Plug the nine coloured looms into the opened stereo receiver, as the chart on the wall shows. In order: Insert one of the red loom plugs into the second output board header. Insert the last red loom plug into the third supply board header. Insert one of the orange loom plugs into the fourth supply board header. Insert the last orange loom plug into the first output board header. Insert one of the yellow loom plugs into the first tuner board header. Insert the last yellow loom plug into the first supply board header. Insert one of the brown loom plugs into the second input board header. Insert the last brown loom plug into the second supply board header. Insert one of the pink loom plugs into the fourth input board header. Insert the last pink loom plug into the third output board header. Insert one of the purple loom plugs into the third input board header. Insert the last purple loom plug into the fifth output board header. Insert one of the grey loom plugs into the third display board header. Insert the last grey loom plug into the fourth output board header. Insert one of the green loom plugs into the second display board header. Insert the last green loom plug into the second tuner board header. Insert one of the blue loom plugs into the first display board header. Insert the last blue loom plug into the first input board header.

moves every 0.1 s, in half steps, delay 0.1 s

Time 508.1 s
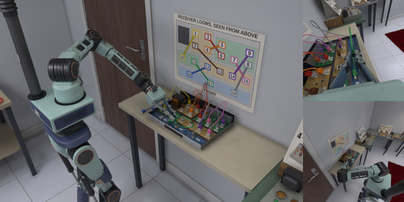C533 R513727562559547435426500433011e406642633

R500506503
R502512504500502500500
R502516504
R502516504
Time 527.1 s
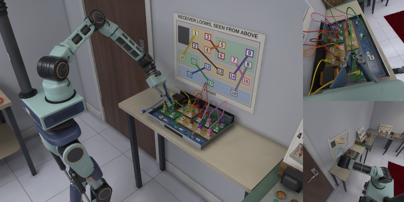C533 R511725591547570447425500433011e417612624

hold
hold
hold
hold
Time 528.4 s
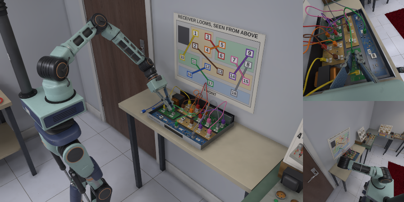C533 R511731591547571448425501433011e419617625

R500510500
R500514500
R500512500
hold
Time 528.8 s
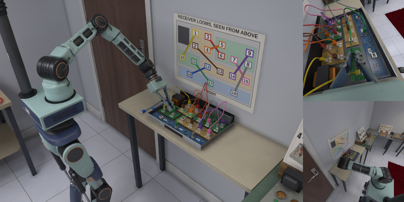C533 R511732592547571448425501433011e419619625

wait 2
R501512498
R501518498
R501522498
R501524498
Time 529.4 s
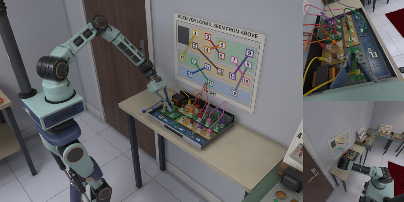C533 R511733592548570448425501433011e419620626

hold
hold
hold
R500508500
R500502500500500503510
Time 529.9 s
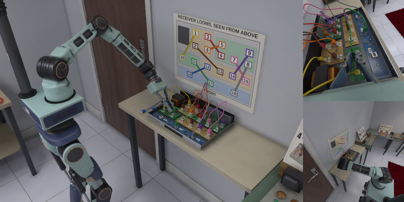C533 R511734592548570447425501433011e419621626

R500500500500500503507
hold
hold
R499496502
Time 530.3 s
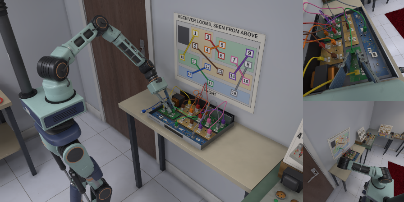C533 R512734592547571448425500433021e420620625

R488478513
R476458527
R467436538
R464424540
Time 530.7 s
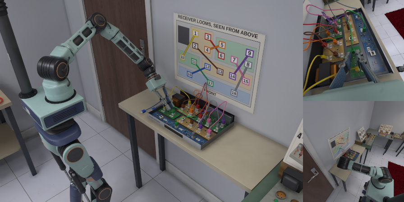C533 R510731594547571448426500433018e417615626

R465412539e450434494
R471406533
R480400525
R487398515
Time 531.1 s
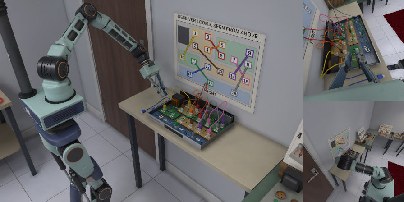C533 R501711603547571448426501433018e407601624

R490414510
R492432511
R495460506
R498480503
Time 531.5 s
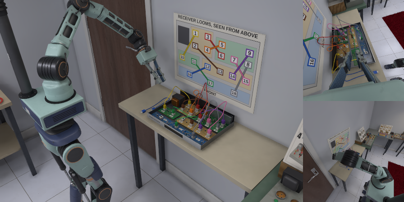C533 R499692606547572448426500433018e401588618

hold
hold
R500500500
hold
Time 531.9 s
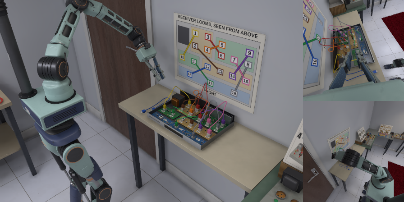C533 R498689606547571448425500433018e401587617

hold
R500500500501502498500
R501502498502504497500
R500502497504510495500
R499504494506516495500
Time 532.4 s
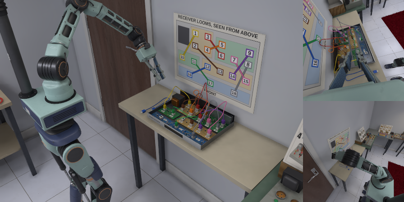C533 R498689606547571447424502435018e401587617

R500504493509520491500
R499506492509524487500
R499506492511528485500e508510506
R499506492513534482500
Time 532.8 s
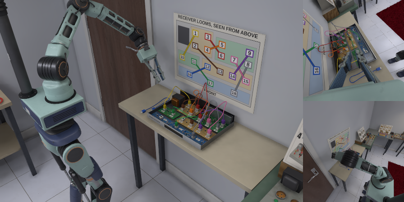C533 R498690605543571445415512449018e401589618

R499508487515540479500e515514503
R497510488516544477500e516514502
R497510488516548477500e516516505
R495512486516552475500e517520507
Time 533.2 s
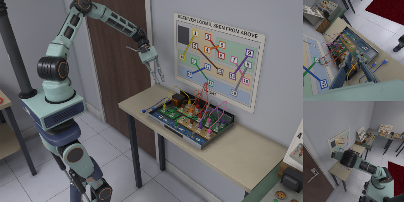C533 R498692602537572441407531480018e404592619

R494514488515554472500e517520507
R492516487516558467500e518522506
R491518489515560466500e519522504
R490518490515564466500e521524505
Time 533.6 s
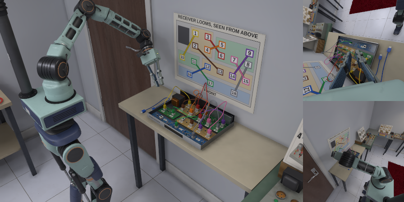C533 R496695599527572436417551523018e408596621

R489520492514566463500e523526506
R487520493513568462500e522526504
R485522494511572461500e525528503
R485522494508572461500e523528502
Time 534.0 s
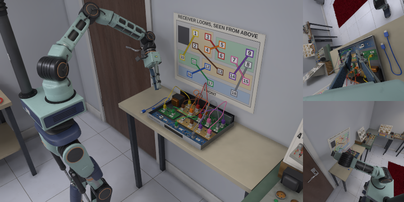C533 R494699598513574434456564563018e412602622

R484524495506572460500e523528502
R483524500504572461500e524530500
R482524502501572461500e524530500
R482526502498572462500e526530499
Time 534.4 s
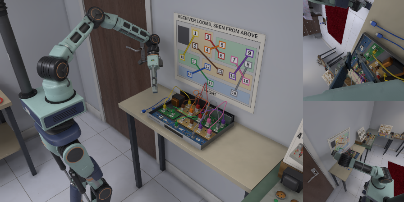C533 R490704597501575434507566575018e417608622

R482524504497572463500e525528496
R481524506496570465500e522528496
R481524506493570465500e522530496
R481522506489568467500e522532496
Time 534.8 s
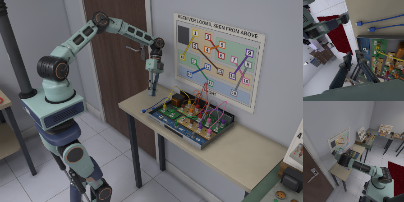C533 R486710598484575436566556550018e422615622

R481522506488566469500e521528495
R480522510488564472500e522526494
R480520510487562473500e519526494
R483518510485556477500e519526494
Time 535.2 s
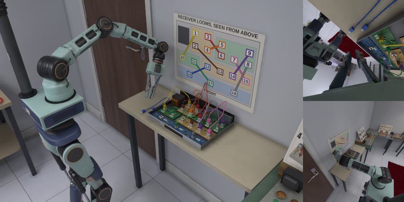C533 R482715600471575441591540505018e427621621

R483518510484554478500e519528494
R484516508484550481500e517524493
R486514509483548483500e514520491
R486512509483544485500
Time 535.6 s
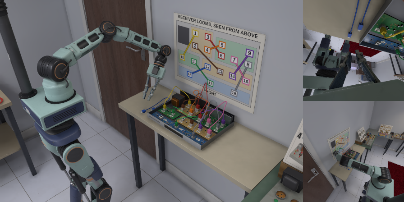C533 R478718602461574445592525469018e431627620

R487512508485538487500
R488510506487534488500
R490508507487530491500
R493506507487526493500
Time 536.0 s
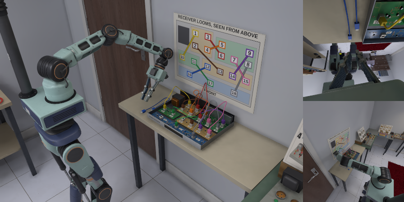C533 R475721604452572450578509439018e433631619

R494506505489522495500
R493504503492516494500
R496504502495512496500
R498502503497508498500
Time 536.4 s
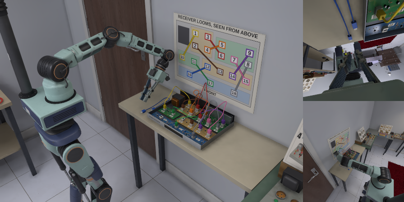C533 R474722605448571452569501427018e434634618

R500502500498504499500
hold
hold
R500500500500500500509
hold
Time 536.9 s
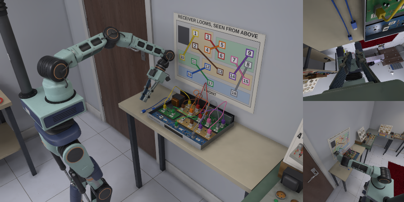C533 R474722605447571453567500425018e435634618

hold
hold
hold
hold
R500522500
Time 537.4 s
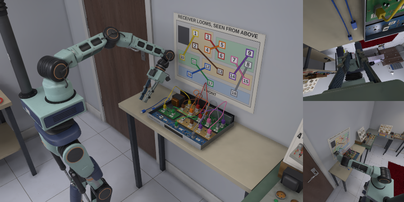C533 R474722605447571453567500425027e435634618

R500544500500498500500
R500554500
R500554503500498500500
R500544503
